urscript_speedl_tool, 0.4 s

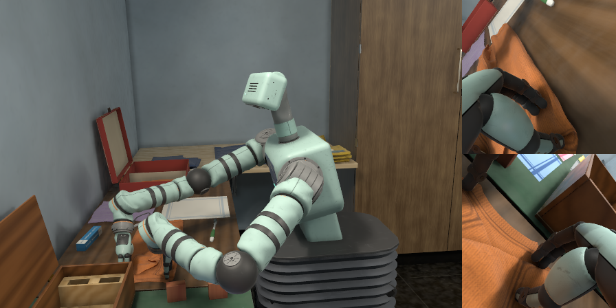R -325 610 1115, 1 100 -1, 5 -1 -100, 35, tips 12 16 104, 18 63 105, 4 64 105. L -207 611 1118, -1 100 1, 6 1 -100, 35, tips 13 -15 105, 17 -62 105, 3 -63 105. Base. Camera 625, -1 23 97, 100 3 0

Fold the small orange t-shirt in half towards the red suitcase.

speedl(in_tool([-0.001, -0.004, -0.001, 0.00, 0.00, 0.00]), a=5) # right
rq_move(173) # right
set_thumb([-0.001, 0.016, -0.001]) # right
set_index([0.000, -0.010, 0.000]) # right
set_middle([0.000, -0.012, -0.001]) # right
speedl(in_tool([0.000, -0.007, -0.002, 0.00, 0.00, 0.00]), a=5) # left
rq_move(180) # left
set_thumb([0.000, -0.016, 0.000]) # left
set_index([0.000, 0.019, -0.001]) # left
set_middle([0.000, 0.012, 0.001]) # left
set_base([0.000, 0.000, 0.000])
